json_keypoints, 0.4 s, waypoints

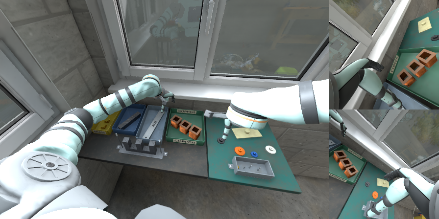R 462 6 303, 0 0 -100, 100 0 0, 81, tips 13 -10 103, 18 89 104, 3 90 105. L 560 298 203, 1 0 -100, -99 17 -1, 81, tips 13 10 103, 17 -88 105, 3 -89 105. Base. Camera 100 43 683, 62 37 -69, 49 -87 -3
{"right": {"points": [462.2, 5.5, 423.0, 412.0, 5.6, 303.0, 512.6, 5.6, 303.0], "thumb": [12.6, -10.3, 103.3], "index": [17.8, 89.0, 104.3], "middle": [3.4, 89.6, 105.3]}, "left": {"points": [558.2, 297.9, 323.0, 510.1, 306.2, 202.4, 609.3, 289.5, 203.7], "thumb": [12.6, 10.2, 103.2], "index": [17.4, -88.1, 104.6], "middle": [3.3, -89.3, 105.5]}, "base": [0.0, 0.0, 0.000]}

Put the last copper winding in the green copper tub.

{"right": {"points": [461.8, 5.8, 423.1, 411.8, 5.9, 303.0, 512.4, 5.8, 303.2]}, "left": {"points": [524.9, 317.3, 332.9, 475.3, 325.9, 212.9, 574.5, 309.1, 212.9], "thumb": [12.7, 10.6, 103.7], "index": [17.4, -89.1, 104.5], "middle": [3.3, -89.5, 105.4]}}
